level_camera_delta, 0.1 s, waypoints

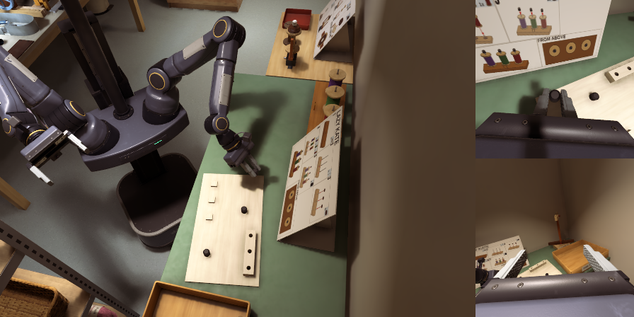R -499 690 504, 78 7 -62, -63 9 -77, 110. L 2 988 665, 55 75 -36, -54 0 -84, 21. Camera 1089, -5 81 59, 100 6 0

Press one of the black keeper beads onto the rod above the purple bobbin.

R499500499500500500500 L519493523500502500479
